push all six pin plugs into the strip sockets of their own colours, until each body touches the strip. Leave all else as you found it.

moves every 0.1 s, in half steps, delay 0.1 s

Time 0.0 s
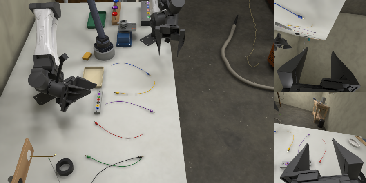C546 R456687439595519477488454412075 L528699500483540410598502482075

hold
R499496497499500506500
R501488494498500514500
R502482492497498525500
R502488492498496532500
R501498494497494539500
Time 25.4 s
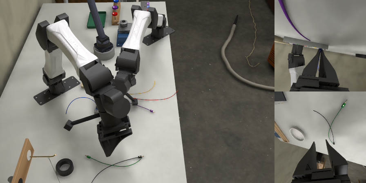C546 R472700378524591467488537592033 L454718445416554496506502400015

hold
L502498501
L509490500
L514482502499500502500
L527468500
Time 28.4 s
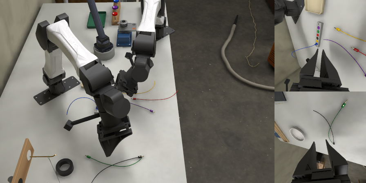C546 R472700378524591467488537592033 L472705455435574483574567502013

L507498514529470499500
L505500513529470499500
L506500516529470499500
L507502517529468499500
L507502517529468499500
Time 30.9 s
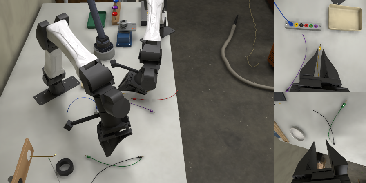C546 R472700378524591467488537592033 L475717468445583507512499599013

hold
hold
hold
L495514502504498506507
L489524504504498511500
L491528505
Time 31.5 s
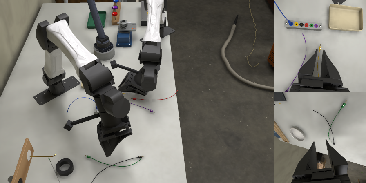C546 R472700378524591467488537592033 L474719468443582507512499599020

L496524503502498505500
L500516500
L500514500501498503500
L499514502
L496514503
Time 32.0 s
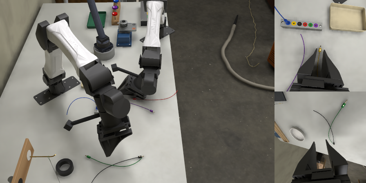C546 R472700378524591467488537592033 L474722468441580507511500599020

hold
hold
L502508501504498502489
hold
hold
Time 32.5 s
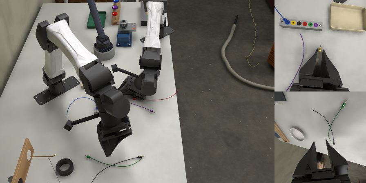C546 R472700378524591467488537592033 L474723468440580507511499599009

hold
hold
hold
hold
L500510500502500501491
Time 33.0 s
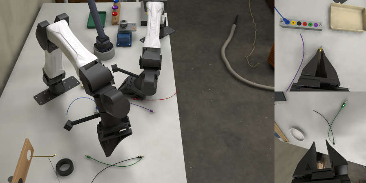C546 R472700378524591467488537592033 L473723468440580507511499599009

hold
hold
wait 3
L499490497492506498500
L498472495482514496500
L501462494474520494500
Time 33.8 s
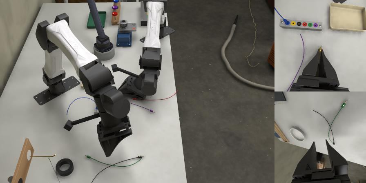C546 R472700378524591467488537592033 L473721468441581506515503599006

L498460495469526494500
L495460496467528495500
L495462493465530494500
L495464491465530494500
L497468488465528494500
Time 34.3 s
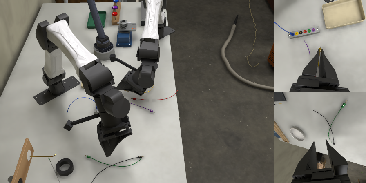C546 R472700378524591467488537592033 L473714467445584498536525590006

L497472488467528495500
L496474489467528495500
L494476488467530495500
L494476488467530495500
L495476487467528495500
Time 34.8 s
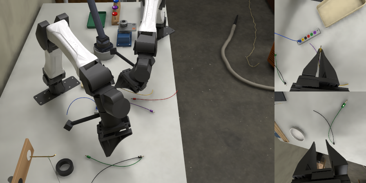C546 R472700378524591467488537592033 L472710465447584490556544570006

L495476487464528496500
L493480486464528496500
L493482488467530495500
L495488491469528494500
L496488494469528494500
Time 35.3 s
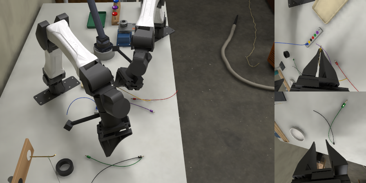C546 R472700378524591467488537592033 L471707463446582481571556543006

L495490491467528495500
L494490490467530495500
L493490492469530496500
L493490492469530496500
L491490491469528496500
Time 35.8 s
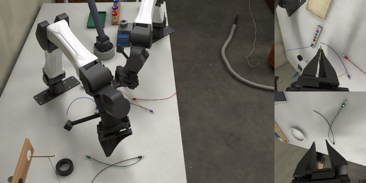C546 R472700378524591467488537592033 L470706461444579474579560511006

L490490489469528496500
L489490490468530498500
L489490490468530498500
L489490490469530496500
L488492488467528495500
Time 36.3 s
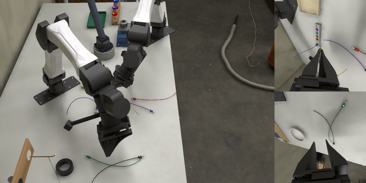C546 R472700378524591467488537592033 L468705458440574469580556478006

L487492489466528497500
L485494490468530498500
L485496490469530496500
L485498490469530496500
L484504492469528496500
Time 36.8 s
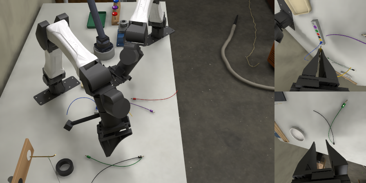C546 R472700378524591467488537592033 L465705455435567465573544448006

L482506491469528496500
L482512491469530496500
L480516490470530497500
L478518490470530497500
L476520491470528497500
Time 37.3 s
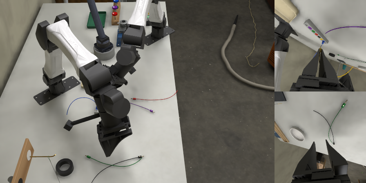C546 R472700378524591467488537592033 L461708453429561465559525424006

L475524492471530495500
L472528493473528496500
L472528493475526497500
L474526494479522497500
L478518490486514498500
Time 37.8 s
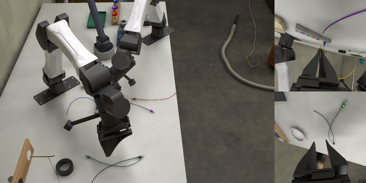C546 R472700378524591467488537592033 L456712450423555467542505410006

L482510487490506497500
L485504489
hold
hold
hold
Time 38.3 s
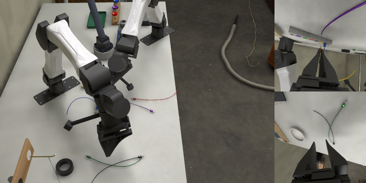C546 R472700378524591467488537592033 L453714449423555467540501408006

hold
L497508501500502500500
L498516504503502499500
L495516506504502500500
L498514504
L498512504
L497516505504500500500
